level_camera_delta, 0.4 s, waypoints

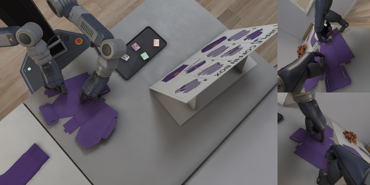R -302 906 276, 3 100 -7, 37 -7 -92, 28, tips 16 17 106, 16 77 107, 6 43 74, -10 40 66, -21 39 60. L -169 909 229, 8 96 -28, 79 11 60, 0, tips 33 -78 95, 29 -109 121, 5 -40 64, -10 -38 59, -22 -37 55. Base. Camera 916, 0 97 26, 100 0 0

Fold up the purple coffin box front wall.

R504510501500501500499t500500500i500500500m500500499r500500500l500500500 L502513504504500495500t500500500i501520504m500500501r500500500l500500500 B500500500
